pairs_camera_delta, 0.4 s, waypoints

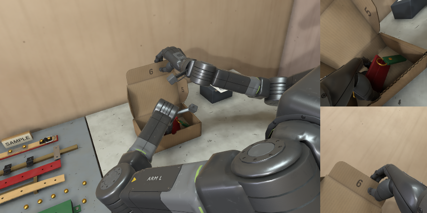R 0 -162 908, -43 18 88, -38 -92 0, 6, tips 16 32 124, 25 56 125, 7 48 124, -10 43 57, -22 42 52. L 25 113 944, 10 80 59, 24 55 -80, 83, tips 14 2 124, 24 -93 126, 6 -99 124, -10 -43 56, -22 -41 51. Base. Camera 658, -10 -81 -58

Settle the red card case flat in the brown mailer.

R: position x=-13 y=-5 z=+39 rotation rx=+0.5 ry=-0.1 rz=-0.1 grip=-6 thumb thumb_x=+2 thumb_y=+26 thumb_z=-10 index index_x=-3 index_y=-13 index_z=-5 middle middle_x=-2 middle_y=-9 middle_z=-5 ring ring_x=+0 ring_y=+1 ring_z=-1 little little_x=+0 little_y=+0 little_z=+1 | L: position x=+2 y=+16 z=+6 rotation rx=-0.7 ry=+0.0 rz=-0.1 grip=-2 thumb thumb_x=+1 thumb_y=-2 thumb_z=+1 index index_x=+0 index_y=-2 index_z=+0 middle middle_x=+1 middle_y=+0 middle_z=+1 ring ring_x=+0 ring_y=+1 ring_z=+5 little little_x=+1 little_y=+1 little_z=+4 | base forward=+0 left=+1 turn_left=+0.0
